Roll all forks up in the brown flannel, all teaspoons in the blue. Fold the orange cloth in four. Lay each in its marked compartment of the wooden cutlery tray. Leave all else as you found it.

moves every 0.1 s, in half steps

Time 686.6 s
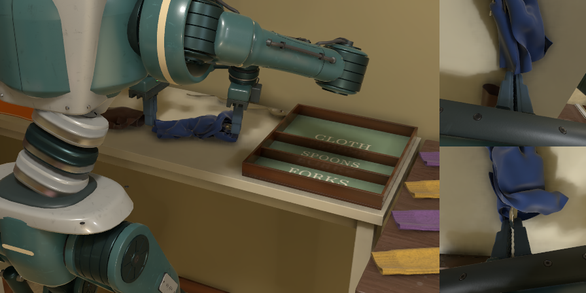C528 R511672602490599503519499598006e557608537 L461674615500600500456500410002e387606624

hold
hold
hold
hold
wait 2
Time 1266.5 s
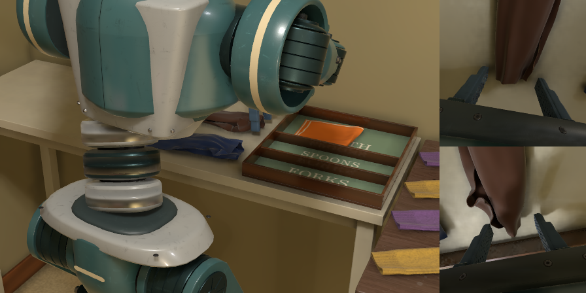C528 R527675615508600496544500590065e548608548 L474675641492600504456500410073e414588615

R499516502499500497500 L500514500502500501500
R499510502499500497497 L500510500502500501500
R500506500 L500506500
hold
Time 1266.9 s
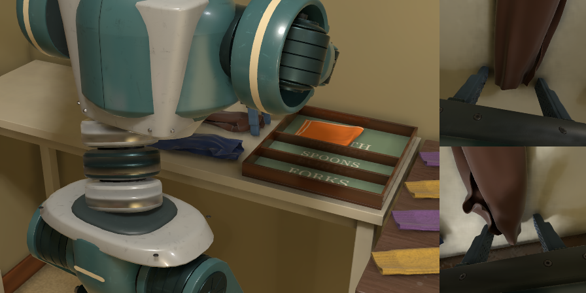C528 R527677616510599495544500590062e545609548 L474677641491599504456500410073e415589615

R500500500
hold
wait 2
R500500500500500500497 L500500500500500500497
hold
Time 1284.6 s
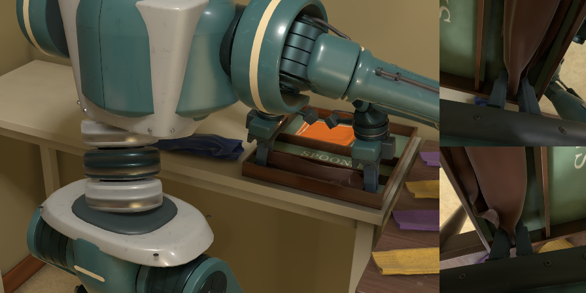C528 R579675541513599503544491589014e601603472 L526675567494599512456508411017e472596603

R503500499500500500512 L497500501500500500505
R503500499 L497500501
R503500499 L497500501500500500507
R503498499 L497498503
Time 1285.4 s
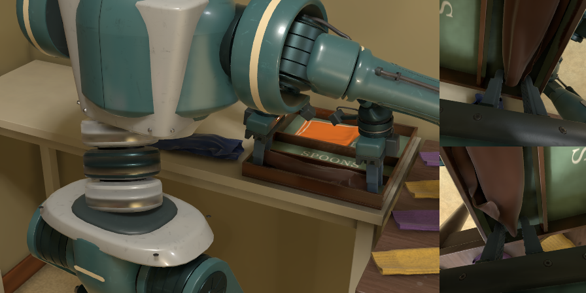C528 R581673541511599502544494589025e601602471 L525673568494599510456506410028e470595604

R503486499497498503505 L499486502496500500500
R500484500498498504500 L497482503496500498500
R499480502498500504500 L496480505496500498504
R499476502498500506500e505484504 L497476503496500500500e490482509
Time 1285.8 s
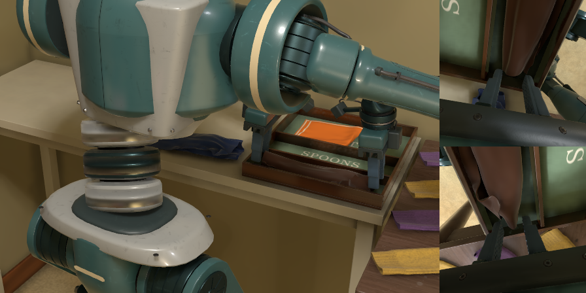C528 R581669541508600500544496590030e602601471 L524669568495600507456504410032e468594606

R499472502498500506505 L497472503494500500503e493480508
R498470504498500504500 L497470503494500498500
R497470503498500504500 L496470505496500498500
R497474501498500504500 L496472505496500498500
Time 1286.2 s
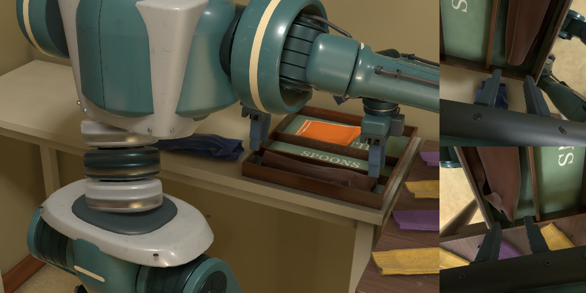C528 R580663541505600499544499590035e602597471 L523663569496600503456501410035e465590608

R499476502498500504504 L498476504496500498505
R499482502498500504500 L497482501
R499490502 L497488501498500499500
R499494502
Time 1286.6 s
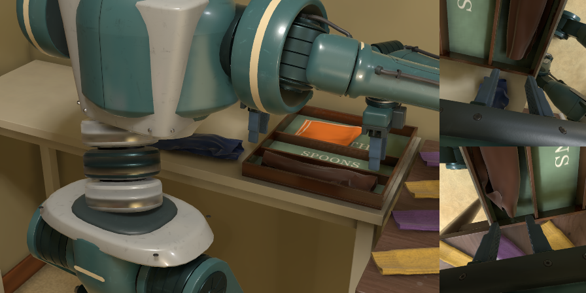C528 R580659541503600498544500590039e603596472 L523659570497600502456500410040e463588609

hold
R500500500
hold
R500500500500500500504 L500500500500500500503
R494500504 L495500502
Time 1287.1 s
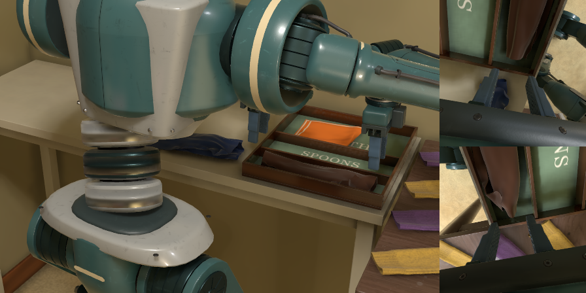C528 R580659542503600498544500590043e603596472 L523659570497600501456500410043e463588609

R488500508500500500506 L489500506500500500505
R477500514 L479498513
R468498519502500501504 L468498519500500500504
R459498526 L460498525
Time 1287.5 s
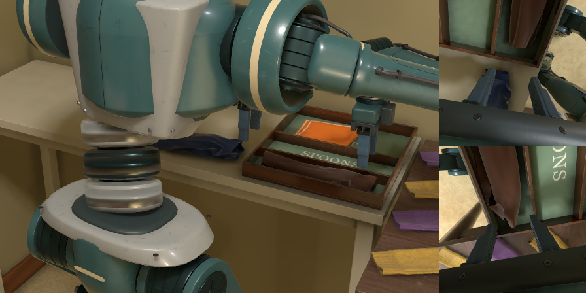C528 R575659544503600499544500590052e603598476 L518659572497600501456500410052e458587611

R451498530499502502503 L454498527498500499503
R445496534 L449498529
R442496537502500501504 L444498531500500500504
R439498538 L441496532500500500500e434488514
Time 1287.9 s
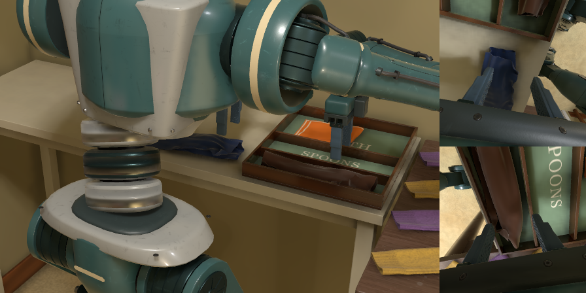C528 R562658553502600499544500590059e601602488 L506658579498600501456500410059e445586615

R439498538500500500504 L441498534500500500504e431486511
R442498537 L443498533e430490508
R443500535502500501503 L446500532500500500503e431492504
R446502532 L447500528e435490501
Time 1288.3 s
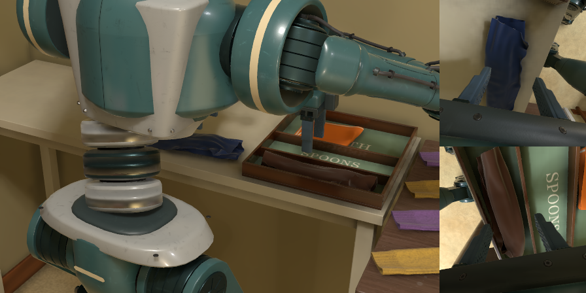C528 R549658561502600499544500590066e597606502 L493658587499600501456500410066e430584617

R450500533500500500503 L449500529500500500503
R447502534 L448502531
R444504536 L446506532
R442508537e466504557 L443508533
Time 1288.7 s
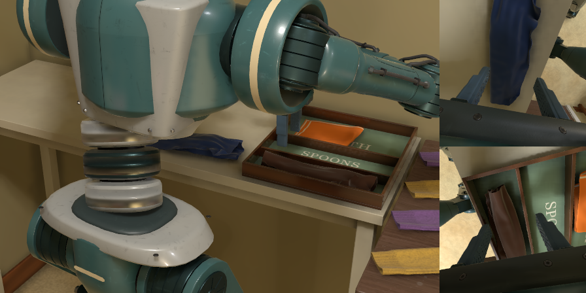C528 R537659568502600499544500590069e590608514 L481659593499600501456500410069e415583615

R439510538500498500505e461506558 L441508534499500502505
R441510539 L439510533
R442510537500500500503 L441512534502500501503
R444510536 L445510534502500501500
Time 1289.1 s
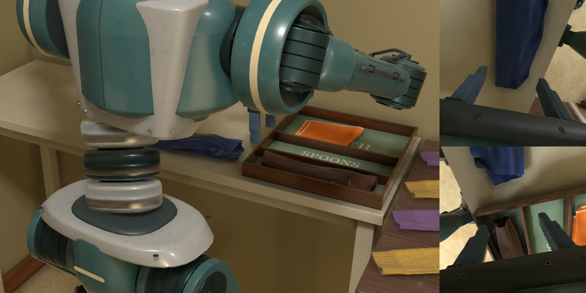C528 R523661576502600498544501590077e580610526 L468661601498600501455500410077e400583610

R450510533501500498500 L449510529
R456510527 L457510526
R465508522500500500505 L463510522501500503505
R474506515 L474506515
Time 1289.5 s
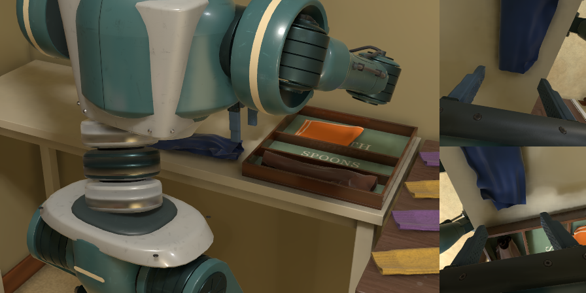C528 R515663581503600498544500590082e571612534 L459663606497600501456500410082e390583605

R485504511 L485504509
R493502506 L494502504
L497500501
hold
hold
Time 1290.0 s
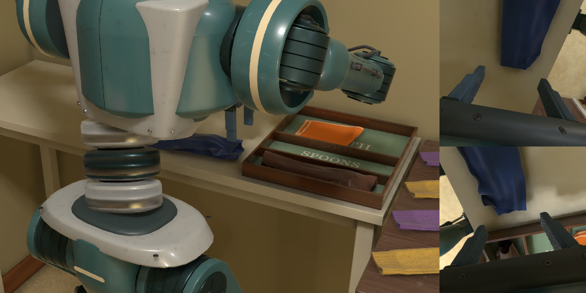C528 R513663583503600498544500590082e569612535 L457663607497600502456500410082e388583604

R498504499 L501504498
R496508500501500498500 L503510497500498500500
R493514501499500497500 L504516495501498503500e511498509
R492518503499498497500 L502520494
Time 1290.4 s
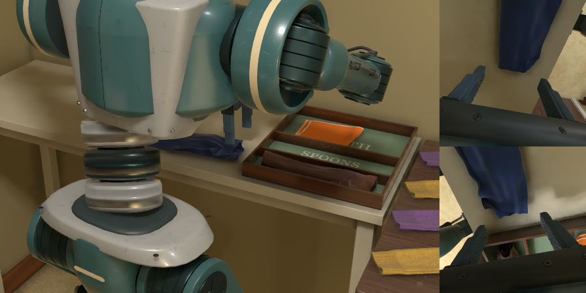C528 R512666583504600498544500590082e568612536 L458666606496600502456500410082e390584605

R492522503499498497500 L504522495501498503500
R490524503499498497500 L504524495501498503500
R493522501499498497500 L504524495501498503500
R496520500499498497500 L502522496501498503500
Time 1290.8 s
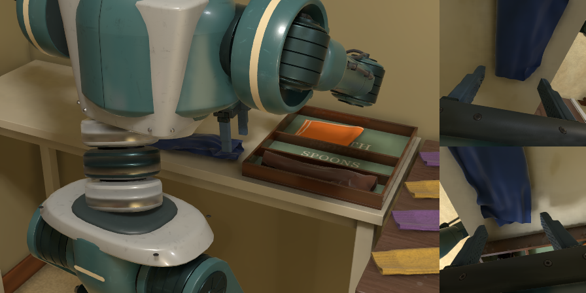C528 R510671584506600497542500591082e565614537 L459671605494600503458500409082e393585607

R497522501 L501520498
R496524500498498499500 L503522499502498501500
R496522500 L503520499
R497520501 L501518498
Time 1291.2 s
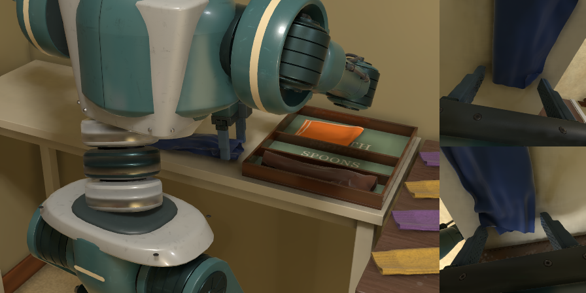C528 R509676584507600496541501591082e563616537 L459676605493600503459500409082e395587608

R499516502501500498500 L501514498
R500510500 L503510499501498503500
R498504499
L500500500500500500500
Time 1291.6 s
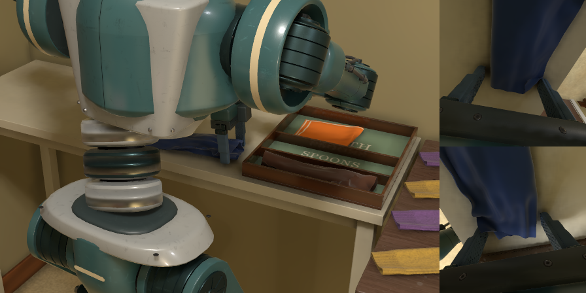C528 R509677584508600496541500591082e562617537 L460677605492600504459500409082e397589609

hold
R500500500
R500500500500498500497 L500500500500500500497
L500500500500500500496
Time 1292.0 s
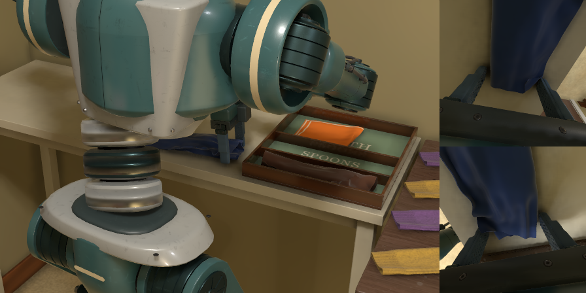C528 R509677584508600496541500591079e562617537 L459677605492600504459500409078e397588609

R500500500500500500497 L500500500500500500497
hold
R500500500500500500497 L500500500500500500497
hold
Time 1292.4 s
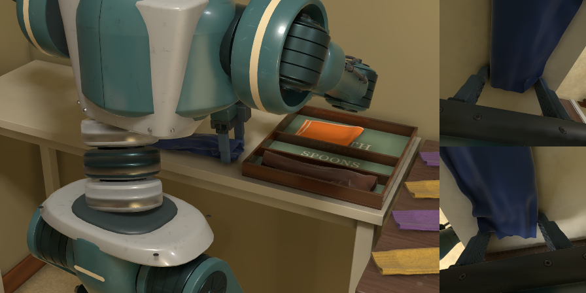C528 R509677584508600496541500591073e562617537 L459677605492600504459500409073e397588609

R500500500500500500497 L500500500500500500497
hold
R500500500500500500497 L500500500500500500497
hold
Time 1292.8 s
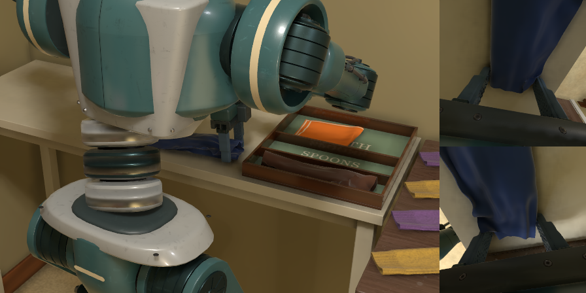C528 R509677584508600496541500591067e562617537 L459677605492600504459500409067e397588609

R500500500500500500497 L500500500500500500497
hold
R500500500500500500497 L500500500500500500497
hold
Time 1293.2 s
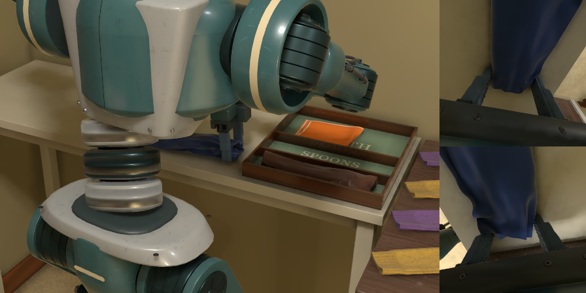C528 R509677584508600496541500591061e562617537 L459677605492600504459500409061e397588609

R500500500500500500497 L500500500500500500497
hold
R500500500500500500497 L500500500500500500497
hold
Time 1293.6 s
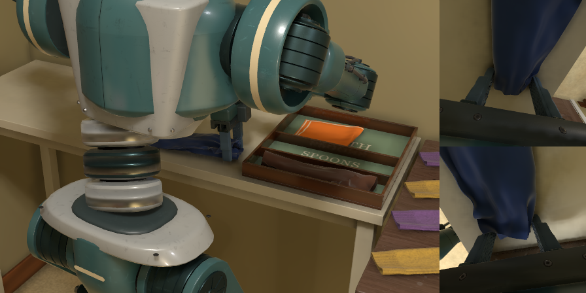C528 R509677584508600496541500591055e562617537 L459677605492600504459500409055e397588609

R500500500500500500497 L500500500500500500497
hold
R500500500500500500497 L500500500500500500497
hold
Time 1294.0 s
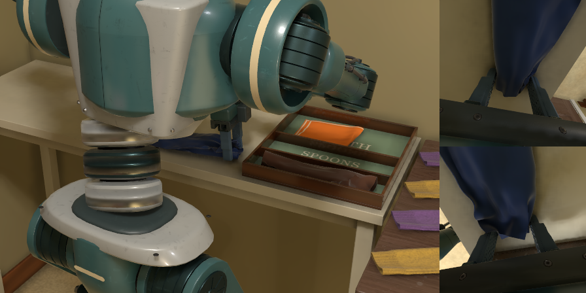C528 R509677584508600496541500591049e562617537 L459677605492600504459500409049e397588609

R500500500500500500497 L500500500500500500497
hold
R500500500500500500497 L500500500500500500497
hold
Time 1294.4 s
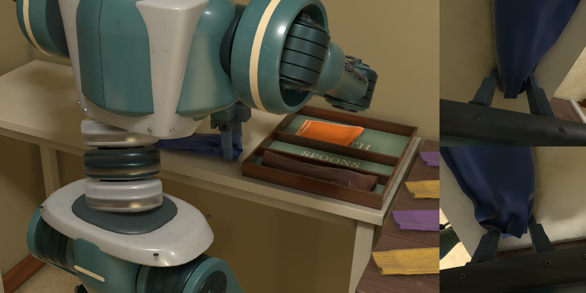C528 R509677584508600496541500591043e562617537 L459677605492600504459500409043e397588609

R500500500500500500497 L500500500500500500497
hold
R500500500500500500497 L500500500500500500497
hold
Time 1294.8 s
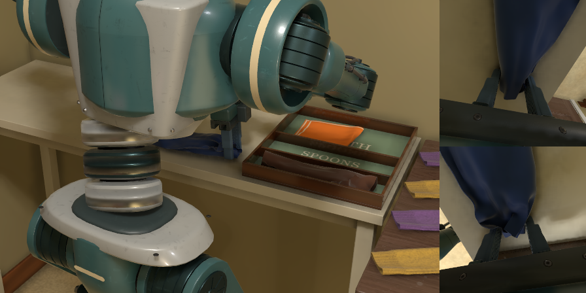C528 R509677584508600496541500591037e562617537 L459677605492600504459500409037e397588609

R500500500500500500497 L500500500500500500497
hold
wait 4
R500500500500500500497 L499500502500500500497
hold
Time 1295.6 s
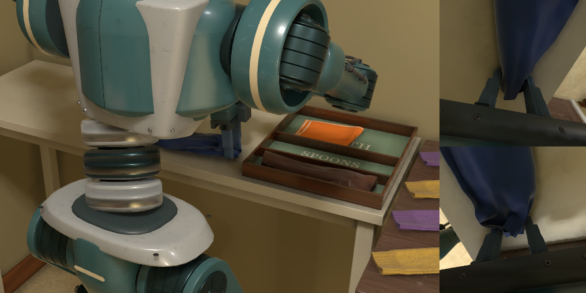C528 R509677584508600496541500591034e562617537 L459677605492600504459500409032e397588609

L500500500500500500497
R500500500500500500497 L500500500500500500497
L500500500500500500497
R500500500500500500497 L500500500500500500497
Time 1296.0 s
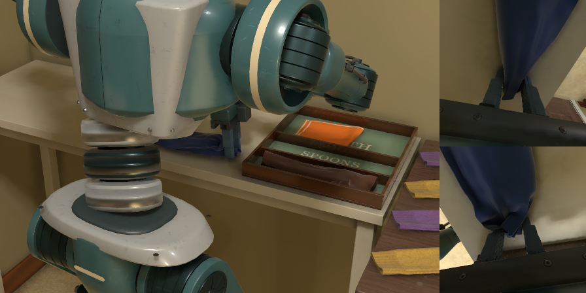C528 R509677584508600496541500591028e562617537 L459677605492600504459500409027e397588609

L500500500500500500497
R500500500500500500497 L500500500500500500497
L500500500500500500497
R500500500500500500497 L500502500500500500497
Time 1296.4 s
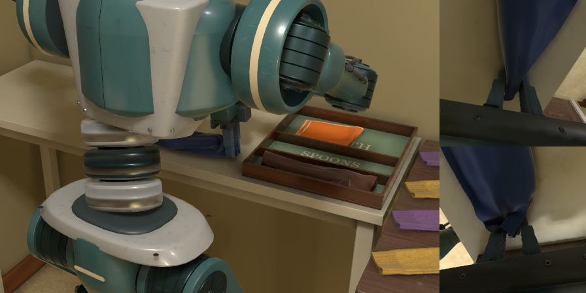C528 R509677584508600496541500591022e562617537 L459677605492600504459500409021e397588609

L500502500500500500497
R500500500500500500497 L500500500500500500497
L500500500500500500497
R500500500500500500497 L500500500500500500497
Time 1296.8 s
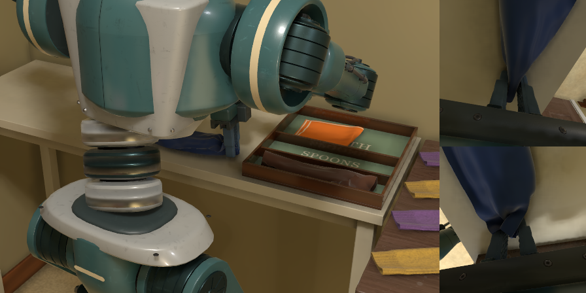C528 R509677584508600496541500591016e562617537 L459677605492600504459500409015e397589609

L500500500500500500497
R500500500500500500497 L500500500500500500497
L500500500500500500497
R500500500500500500497
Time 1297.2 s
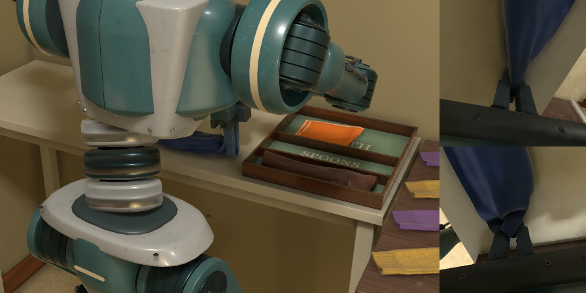C528 R509677584508600496541500591011e562617537 L459677605492600504459500409009e397589609

L498500499500500500497
hold
hold
R500502500500500500497 L500502500
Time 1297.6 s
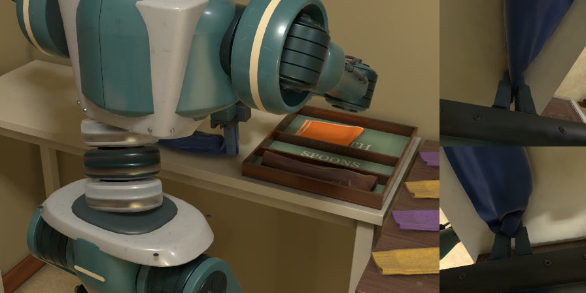C528 R509677584508600497541500591008e562617537 L459677605493600504459500409007e396588609

hold
hold
R502500501 L500500500500500500497
R502498501 L500498500500500500504
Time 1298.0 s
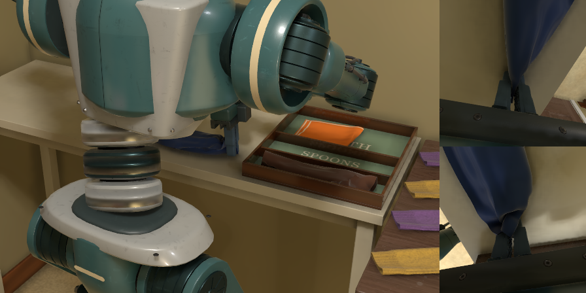C528 R509677584508600497541500591005e562617537 L459677605493600504459500409007e397589609

R500496500
R500496500 L499496502
R500494500 L499494502
R500494500 L501494503
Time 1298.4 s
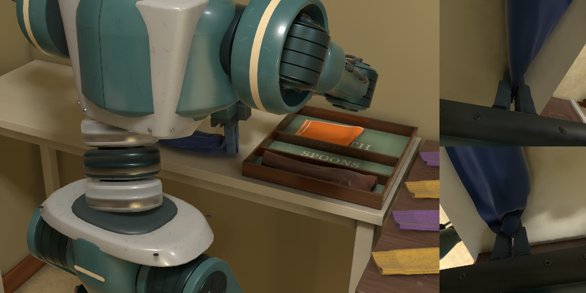C528 R509676584508600497541500591005e562616537 L459676605493600504459500409007e396588608

R502492501 L503492503
R503490503 L503490503
R505486504498502499500 L504486506500502500500
R504484506 L505484509
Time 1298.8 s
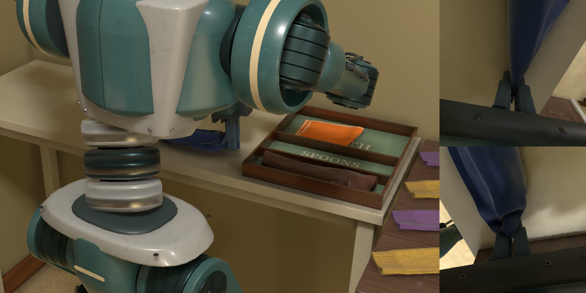C528 R510674585508600496541501591005e562615537 L460674606493600504459500409007e396587609

R504482506500502500500 L506482511
R504482506 L506482511
R506484507 L505484509500502500500
R507486505 L505486509
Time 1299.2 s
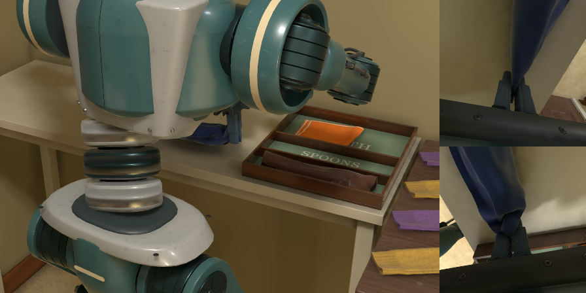C528 R511670586508600496542500591005e563614538 L461670608493600504458500409007e396586609

R505488504500502500500 L504490506
R503492503 L503494503
L501496503
Le507490503
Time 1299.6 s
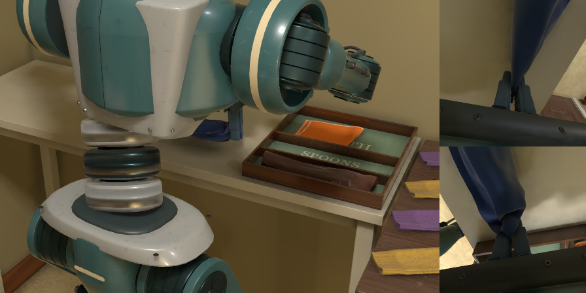C528 R511669587508600496543500590005e563613538 L462669609493600504458500409007e396585609

hold
hold
hold
hold
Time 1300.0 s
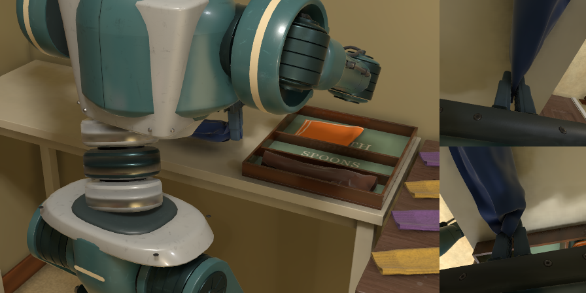C528 R511669587508600496543500590005e563613538 L462669609493600504458500409007e397584609

hold
hold
hold
hold
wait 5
